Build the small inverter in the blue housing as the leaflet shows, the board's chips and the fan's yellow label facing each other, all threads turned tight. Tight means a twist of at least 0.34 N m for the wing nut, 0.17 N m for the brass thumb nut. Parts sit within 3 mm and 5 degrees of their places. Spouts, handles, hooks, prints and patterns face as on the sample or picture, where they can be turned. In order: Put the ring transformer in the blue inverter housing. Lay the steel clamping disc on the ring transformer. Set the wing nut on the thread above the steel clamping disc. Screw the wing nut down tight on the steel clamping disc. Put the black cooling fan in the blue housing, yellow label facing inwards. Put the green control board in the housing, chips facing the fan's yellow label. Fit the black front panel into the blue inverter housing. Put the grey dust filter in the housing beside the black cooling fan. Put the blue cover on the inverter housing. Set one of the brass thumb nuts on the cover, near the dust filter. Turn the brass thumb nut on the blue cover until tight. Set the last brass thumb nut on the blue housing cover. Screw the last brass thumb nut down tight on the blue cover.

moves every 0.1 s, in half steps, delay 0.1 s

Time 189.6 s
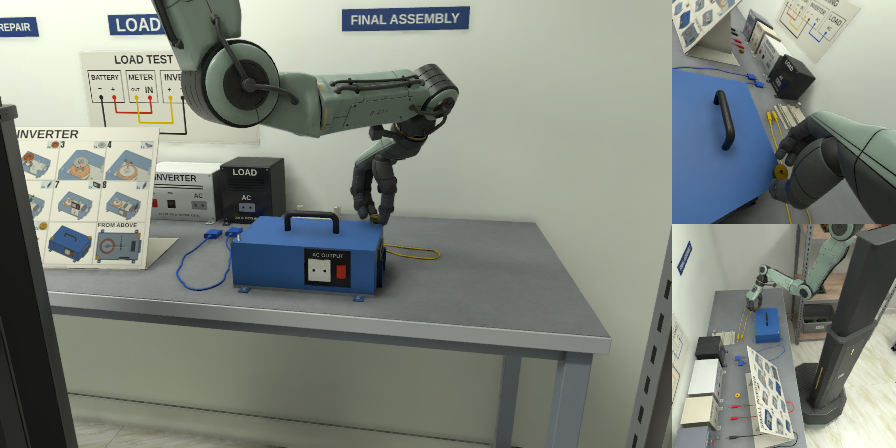C517 R518568482500600500451500587031t519530649i531580649m508581650r487549580e467505410

R483498505t500503500
R477500504
R475502509t502508499
R479502516t502511498
R486502523t500511498
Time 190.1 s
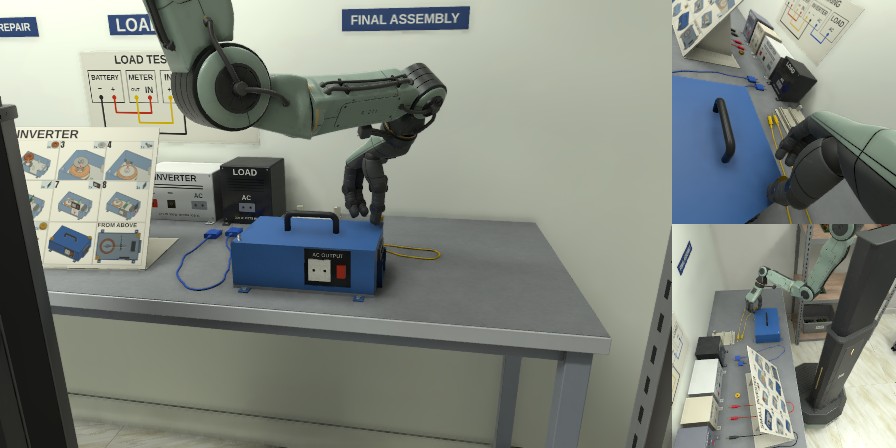C517 R513567484500600499451501587035t521526650i531580649m508581650r487549580e465506409

R497500527t498510498
R510500526t496507498
R519500521t494504499
R522500512t493499500
R525500504t494496501
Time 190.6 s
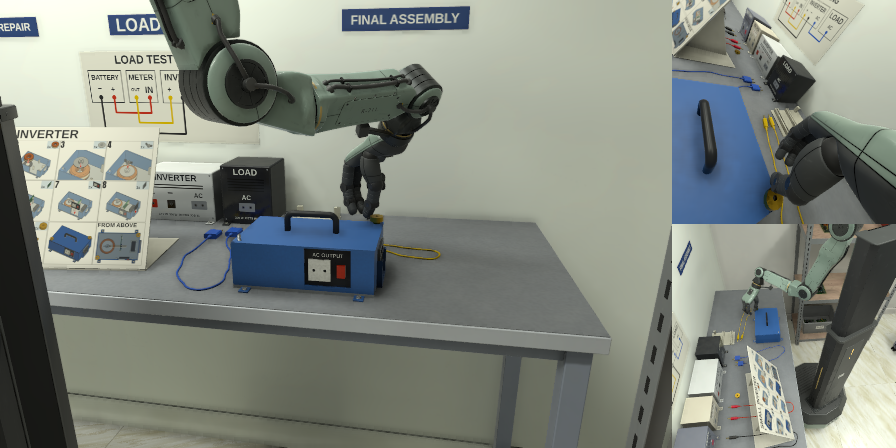C517 R514568490500600499451500587021t522540647i531580649m508581650r487549580e466505412

R524500494t495493501
R521500487t497490502
R514502479t499488502
R507502472t501488503
R500502470t503489502
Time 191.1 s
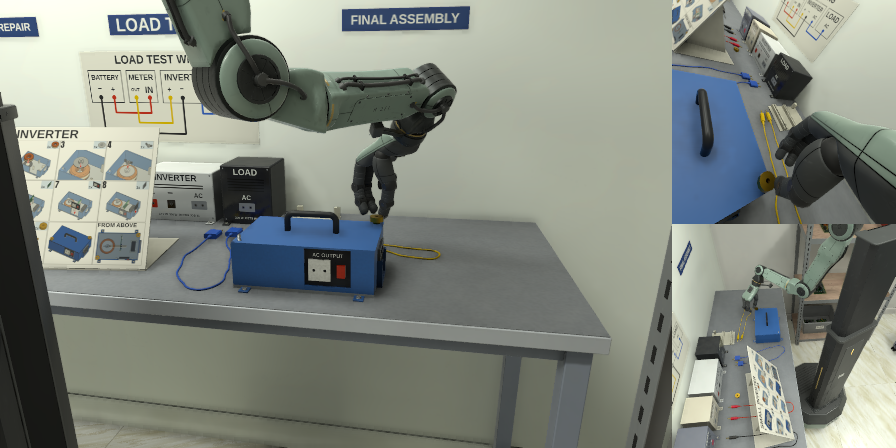C517 R519567488500600500450500587025t513536647i531580649m508581650r487549580e470503413

R489504473t506491502
R480504478t507496501
R475502487t506499501
R474500502t504502500
R476500500t500505499
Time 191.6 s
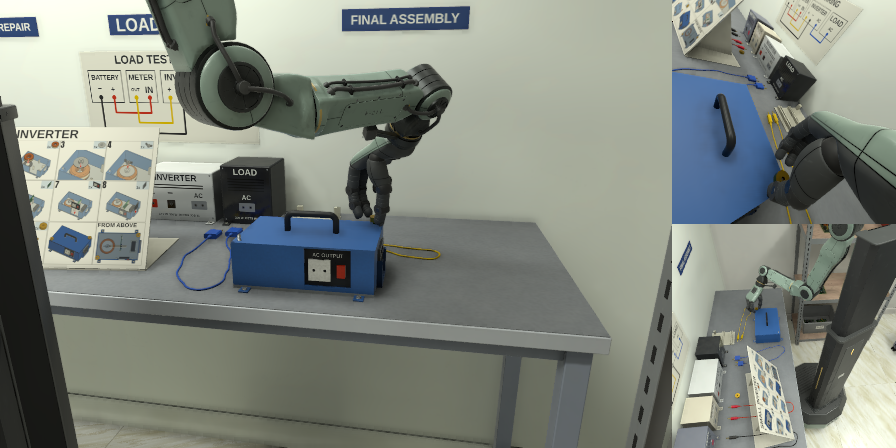C517 R515568482500600500450500587036t520526650i531580649m508581650r487549580e466506409

R483500491t499506499
R498500486
R516500485
R529500493
R532502506
